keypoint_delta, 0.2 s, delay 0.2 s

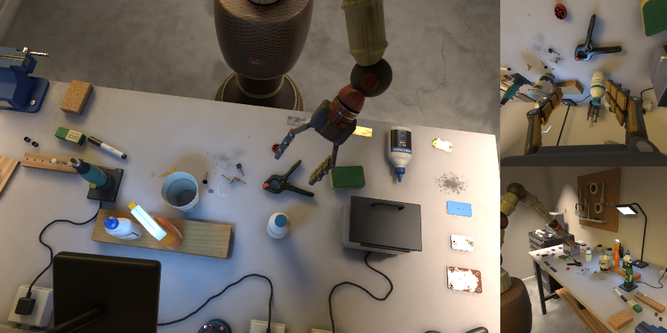R 119 816 293, -47 78 -42, 83 24 -50, 94. Camera 988, 0 94 33, 100 0 0

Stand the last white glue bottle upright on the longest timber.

R582494505531539532546533559
